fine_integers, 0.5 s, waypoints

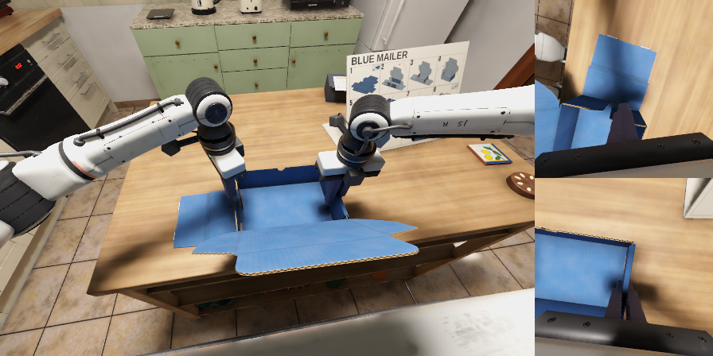R 417 -228 885, 1 0 -100, -3 -100 0, 9. L 465 35 911, 1 0 -100, 92 40 1, 0. Base. Head -9 52. Camera 144 -11 1360, 61 -9 -78, -15 -99 0
41745,-22800,88538,31392,-441,85,875,46458,3538,91140,17169,26187,65,0,0,0,0,-1511,8997

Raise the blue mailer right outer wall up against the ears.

41669,-22786,88351,31378,-341,35,0,47074,14628,91130,23937,20286,42,3760,2,5,2,-1512,8982
